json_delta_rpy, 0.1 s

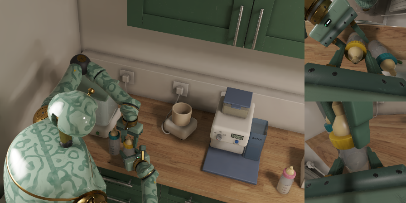R 378 243 964, -1 97 -24, 100 1 0, 54. L 380 232 1029, -1 1 -100, -58 82 1, 51. Camera -145 -893 2249, 38 68 -62, 89 -46 4

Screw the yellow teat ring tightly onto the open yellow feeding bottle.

{"right": {"position": {"x": -0.2, "y": 0.2, "z": -0.3}, "grip": 0.39}, "left": {"rotation": {"roll": -0.1, "pitch": 0.1, "yaw": -4.1}, "grip": 0.37}}
